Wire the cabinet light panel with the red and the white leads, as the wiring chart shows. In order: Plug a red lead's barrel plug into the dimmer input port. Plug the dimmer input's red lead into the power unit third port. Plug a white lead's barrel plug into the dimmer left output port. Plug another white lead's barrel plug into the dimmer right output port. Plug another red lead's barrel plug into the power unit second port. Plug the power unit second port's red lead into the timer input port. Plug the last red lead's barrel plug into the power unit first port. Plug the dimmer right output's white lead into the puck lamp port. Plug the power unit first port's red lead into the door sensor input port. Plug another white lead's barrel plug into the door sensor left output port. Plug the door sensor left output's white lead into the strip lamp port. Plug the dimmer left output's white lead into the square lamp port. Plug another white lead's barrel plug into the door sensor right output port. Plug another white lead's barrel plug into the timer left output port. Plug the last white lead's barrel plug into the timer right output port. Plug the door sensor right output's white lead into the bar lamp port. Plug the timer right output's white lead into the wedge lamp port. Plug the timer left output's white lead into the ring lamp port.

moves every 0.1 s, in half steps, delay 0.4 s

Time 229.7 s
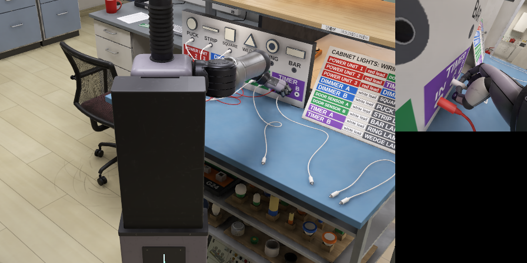C531 R590719690544582535577486438001t513529589i515548592m506538553r491537547e549656622

R493498498
hold
R494498500
hold
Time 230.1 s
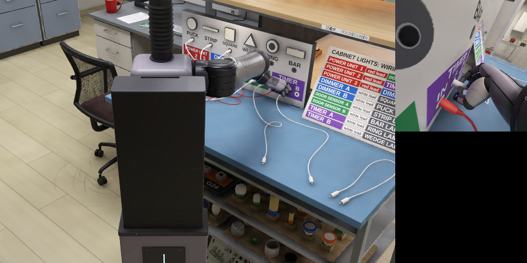C531 R590719690544582536577486438001t512530588i515548592m506538553r491537547e549656622

hold
hold
R497498500
hold
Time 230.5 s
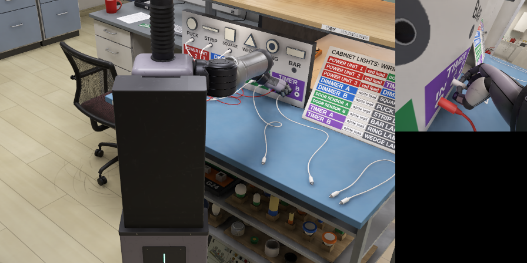C531 R590719690544582536577486438001t513530589i515548592m506538553r491537547e551655621

hold
hold
R499498499
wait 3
Rt502514492i503484490
Rt501505498i501494497
Rt500499500i500501500
Rt500498500i499502500
Rt501497500i500503499
Rt500496500i499503499
Rt500493501i499508499m500499504r500499504
Rt500495501i499506500m500499506r500497505
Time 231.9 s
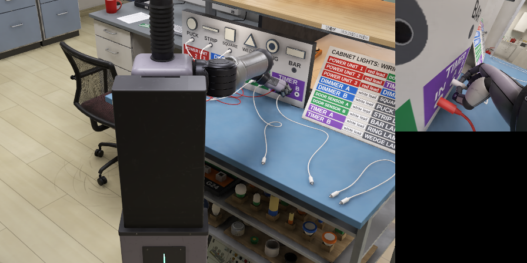C531 R590719690544582536577486438002t513529589i515549592m506538553r491537547e551654621

Rt501498501m500499507r500498506
Rt501499501m500500505r500499505
R497494497m500500504r500500505
R498484483t501499501r500500504
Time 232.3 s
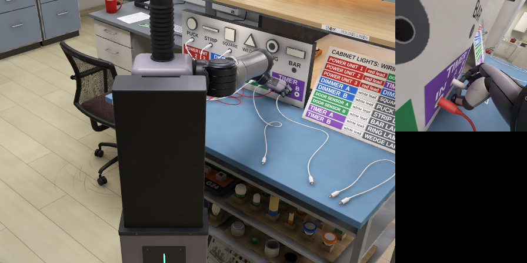C531 R590719690544582536577486438009t513524589i515553591m506537553r491536547e551654621

R497470465m499500503r500500503
R504462436501508501500
R512462413503518503500t500501500r500500499
R522470398503538509500m500501500r500500499
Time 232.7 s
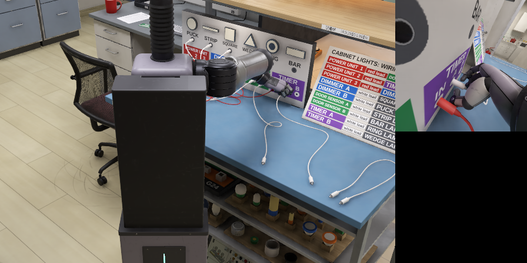C531 R590719690544582536577486438012t514522590i514557591m506536560r492534554e551654621

R527476393502556514500t499499499i500501500m500500499
R528482395505568520500
R529484396509572524500
R531488395513572526500t500499500
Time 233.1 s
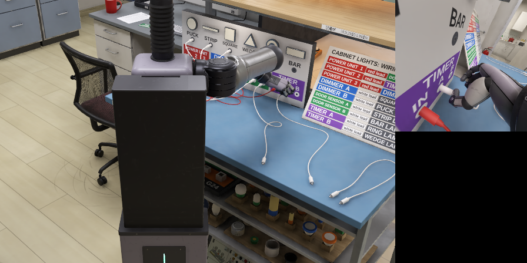C531 R591714682545582535575487435013t515521591i514557591m505536563r492534557e560648615

R531490395516572526500
R529494394519572523500
R529494394520572522500
R529496394522572518500
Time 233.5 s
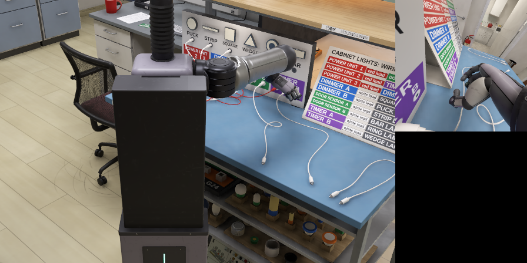C531 R595711664546586522551495414014t514521590i514558592m505536562r492534556e568645607

R530498391522574515500
R528500389519574512500
R530500388518574508500
R528502389514576506500
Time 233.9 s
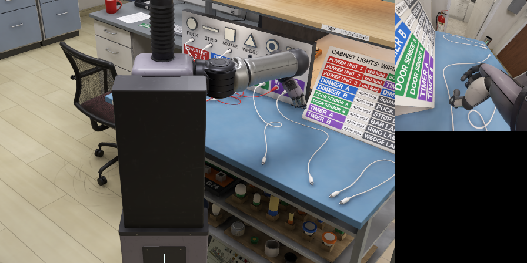C531 R601710647541590514513510401015t514520590i514558592m505536562r492534556e576644596

R527504391510576502500
R527504391506578500500
R525506392500576500500
R524506393497576503500
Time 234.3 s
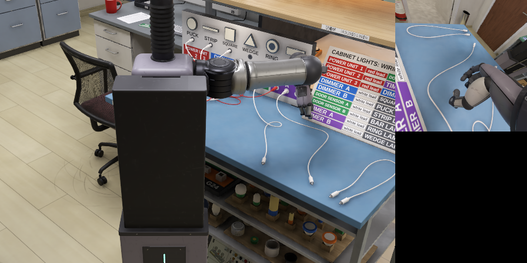C531 R606710629539592508471521407015t514520590i514558592m505536562r492534556e582644580

R522508395493576504500
R522508395490576507500e499498452
R521508396486576508500
R519508397485576511500
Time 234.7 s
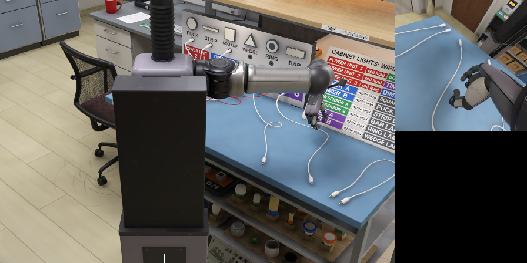C531 R611711611539592495434524429015t514520590i514558592m505536562r492534556e584645565

R518510399485574514500
R517512397487574515500
R512512396487574518500
R508514394489574518500
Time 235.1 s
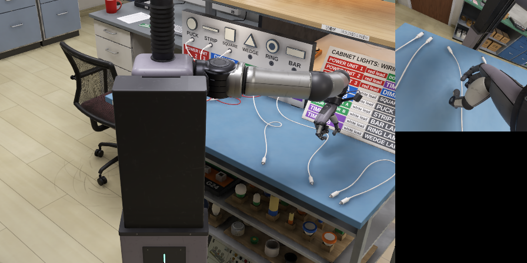C531 R614713593530592476409519462015t514520590i514558592m505536562r492534556e584645557

R504516393492572518500
R498518398495568515500
R491518405497560511500
R480516417500544506500
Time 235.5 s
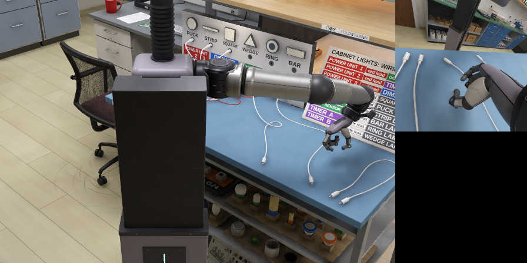C531 R617715575508591460400509502015t514520590i514558592m505536562r492534556e584646553

R476514430499528501500
R475512447
R479508465
Re495494486
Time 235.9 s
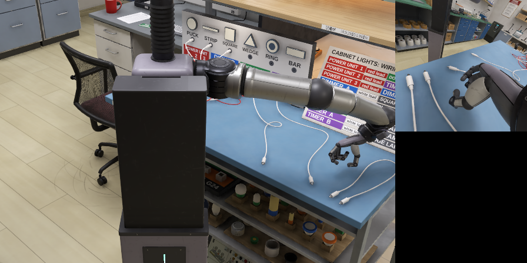C531 R616718558483589459408501540015t514520590i514558592m505536562r492534556e583649549

R492500494500500500500
hold
hold
hold
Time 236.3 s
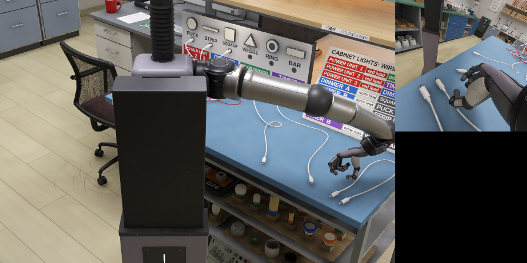C531 R613721548477589461414500551015t514520590i514558592m505536562r492534556e581649541

hold
R497498503
R497500506
hold
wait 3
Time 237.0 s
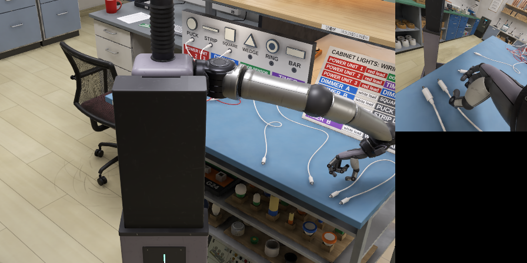C531 R612721547477589461414500551015t514520590i514558592m505536562r492534556e581648540

R489506491500496500500
R482516481500494500500
R477532469500490500500
R477542467500490500500
R481544474
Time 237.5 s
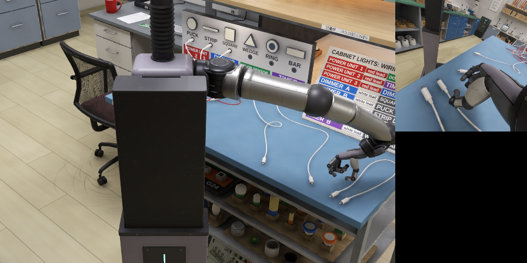C531 R612721548477589461414500551015t514520590i514558592m505536562r492534556e581648541

R486540485
R492530494
R494520497t500504500i500496500
R497510500i500495500
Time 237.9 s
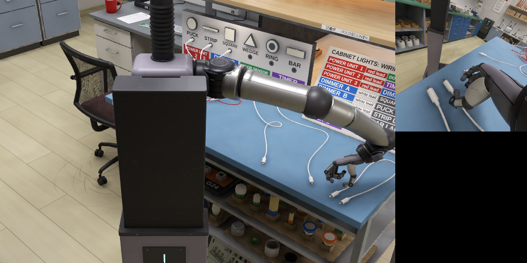C531 R609726544478589460412500547015t514520590i514558592m505536562r492534556e580649539

Rt500504500
Rt501503500i501495500
Ri501495500
Rt500502500i500495500
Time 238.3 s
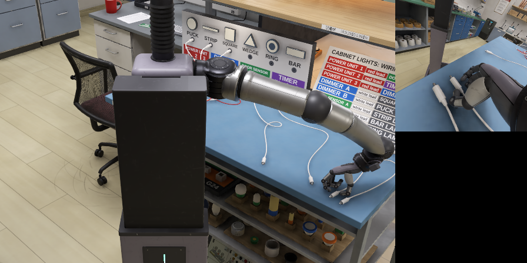C531 R608732541479589460411500546014t514521590i514558592m505536562r492534556e580652539

Rt500502500i501495500
Rt500499500i500499499
Rt501507497i502492496m500501499r500500499
Rt502515492i503486490m501500498r500500497
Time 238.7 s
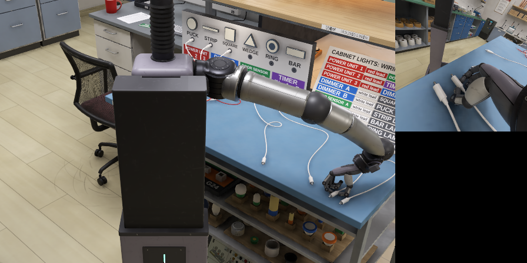C531 R608732541479589460411500546007t515525590i515552592m505536562r492534556e580653539

R497496503t503520488i504482487m501500497
R498488507i503484489
R502480514t502515493i503486492m500500497r500500498
R506466530t501510496i502489495r500500498
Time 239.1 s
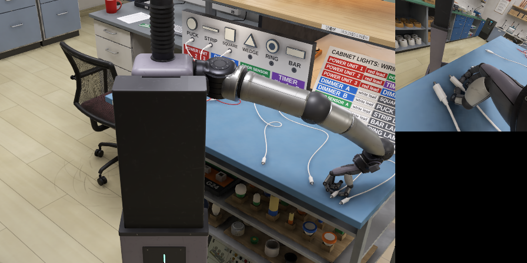C531 R608732541479589460411500546005t515526590i516549591m505536562r492534556e580653539

R507456548500496500500t501507497i502492496m500500497r500500498
R503450568500480497500t501507497i502491495r500500498
R500452585503460494500m500500497r500500498
R493456599505442490500
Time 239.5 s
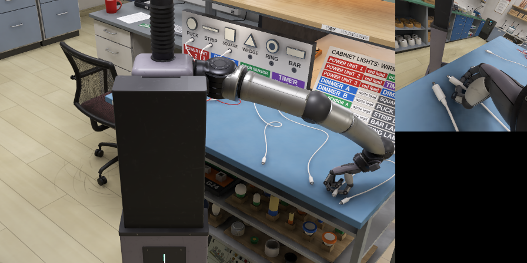C531 R608731542479589460411500546000t515529589i516548590m506536559r492534553e580652539

R487460607508432485500m500500498r500501498
R483466611511428482500
R482470610514426479500t502509496i499490494m500501499r500501498
R480476611516426482500t503511495i500488493
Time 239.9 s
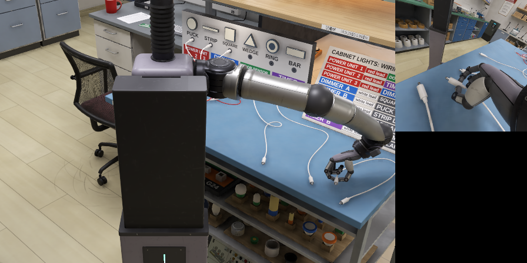C531 R610724551484590458407501538001t515528589i518548591m506536556r492534550e581647541

R479478610518426484500t503513493i500486491r500501499
R479482610517426487500t503516491i500485489
R479484610517426489500t503518490i503484489
R480488611517424492500t503519488i504482487
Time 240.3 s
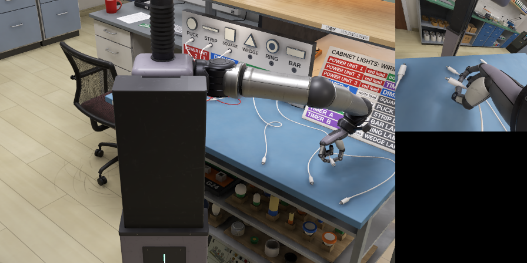C531 R609719569508592462400509500001t514528590i519547591m506536554r492535548e582643543

R479490612514424495500
R479492612510424499500t502515492i503485490m500501499r500501499
R479492612506422500500t501511495i502489493
R479494615501422501500t501507497i501492495
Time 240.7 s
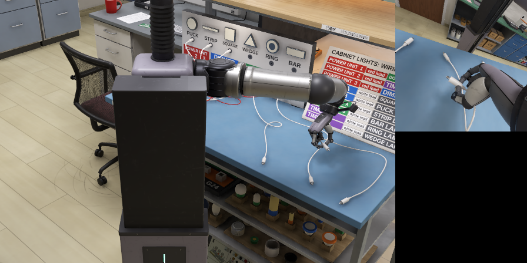C531 R606716587529593479410519460001t515528589i516547591m506537553r492536547e583643548

R479496615499422501500
R479498615492424500500
R479498615487424498500
R479498615482424495500t501509496i502491495e475512611
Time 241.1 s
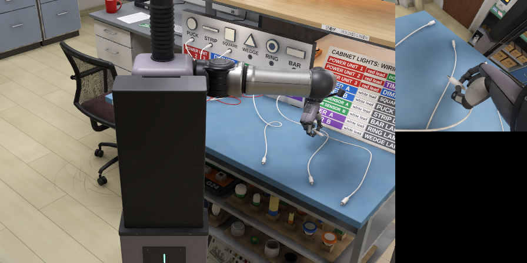C531 R604715606535594499435524428002t515529589i516547591m506538552r491537546e584644559

R477500614481424491500e469514608
R479502610478426488500t502513494i503488493e462518603
R480504608479428484500t502515493i503486492r500499501e457518600
R479504604478428479500t502517491i503484490
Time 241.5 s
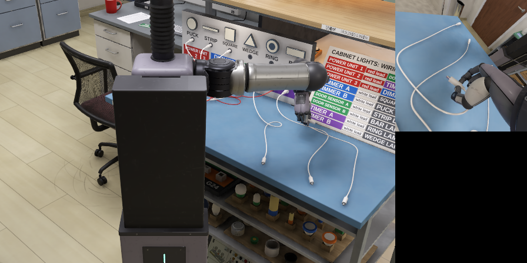C531 R600714625532594511472520406002t515528590i515547591m506538552r491537546e583645575

R479506601481428477500t502518490i504483488
R481506597483428475500t503520488i505481486
R484508594487428474500t503521487i505480485
R487508586490432477500
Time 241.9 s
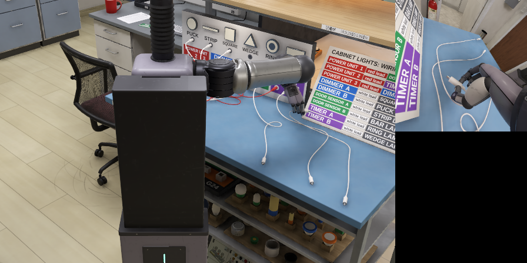C531 R597715644532594513515509401002t515529590i515547592m506538552r492537546e578647592

R490508575494440481500
R495508562496452487500
R498508551499466493500
R500508538500480497500
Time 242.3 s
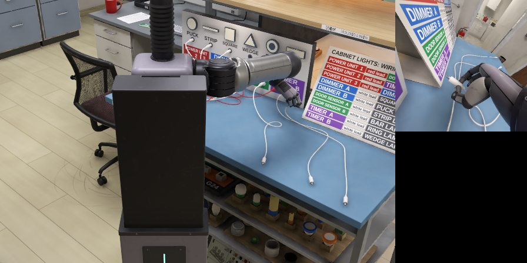C531 R595716660538591517553494415001t515529590i515547592m506538552r492536547e570649605

R499506525
R501504513
hold
R500500500
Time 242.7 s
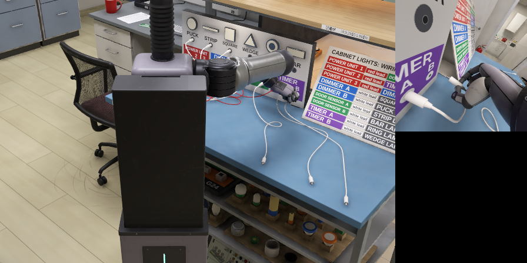C531 R594718672539588526574486435001t515529590i515547592m506538552r492536547e566650610

hold
hold
hold
hold
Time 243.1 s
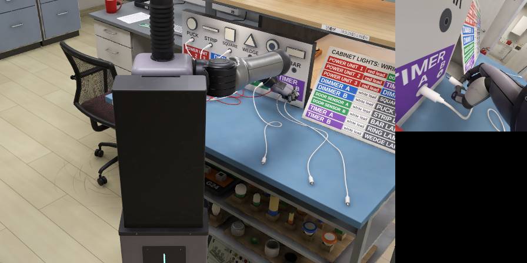C531 R594719676538588527577486438001t515529590i515547592m506538552r492536547e564651611

hold
R499496496
hold
hold
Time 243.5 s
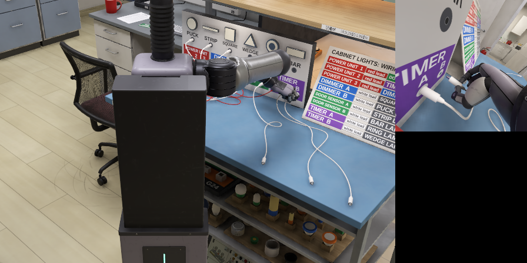C531 R594719676538588527577486438001t515529590i515547592m506538552r492536547e564651611

R499498499
hold
hold
R503498506494498505500
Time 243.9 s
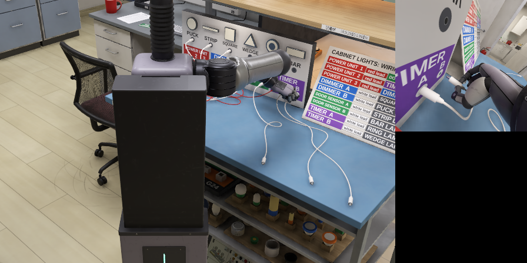C531 R594719676538588527577486438001t515529590i515547592m506538552r492536547e564651611

R508498512487496509500
R512496516485496511500
R511498515
R509498513499498501500
R507498510503498497500
R504496507507498496500
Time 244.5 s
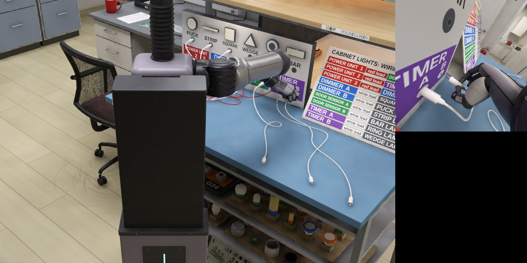C531 R595719676536590525578486439001t515529590i515547592m506538552r492536547e563651612

R503494506507498496500
hold
R501496504503500497500
hold
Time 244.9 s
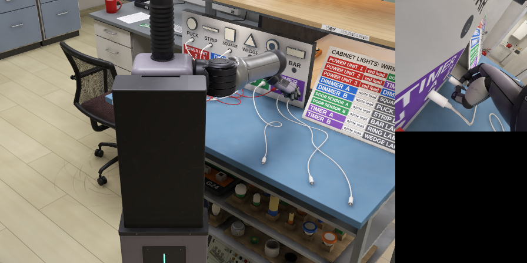C531 R597719679533592522579486440001t515529590i515547592m506538552r492536547e561652614

hold
hold
R500496506503498497500
R501498507509498495500
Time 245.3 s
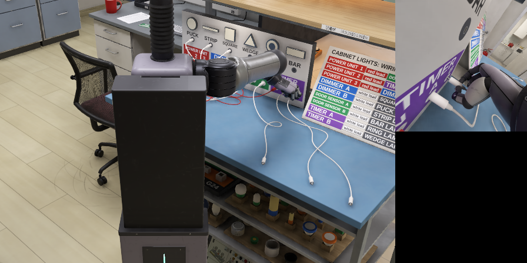C531 R597719679535590525579486440001t514529590i515547592m506538552r492536547e561652614

R504498510513498491500
R504498513513498491500
R506498516512498492500
R506496519
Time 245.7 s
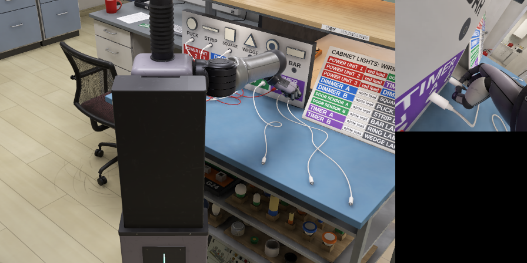C531 R597719679535590525579486440001t514529590i515547592m506538552r492536547e561652614

R508496520
R508498523
R506498521
R508498520501498499500
